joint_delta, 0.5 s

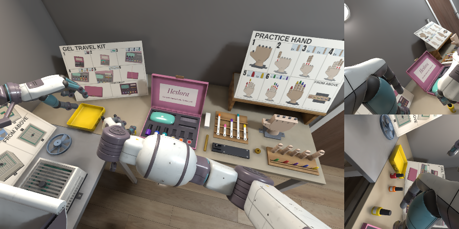R joints 43 2 -81 108 -11 -81 -1, 454 297 113, 65 -24 -72, 30 95 -4, 19, tips 21 31 154, 22 85 155, 9 54 92. L joints 107 111 -118 125 128 -20 -60, 441 456 264, 35 -24 -91, -75 51 -42, 19, tips 21 -30 153, 23 -85 155, 8 -54 93. Torso joints 553. Base. Head 13 54. Camera 120 16 743, 57 13 -81, 22 -98 0

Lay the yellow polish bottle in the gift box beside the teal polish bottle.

R485469381416249481561499t500500500i500500500m500500500 L500500500500500501500499t500500500i500501500m500499500 B500500500
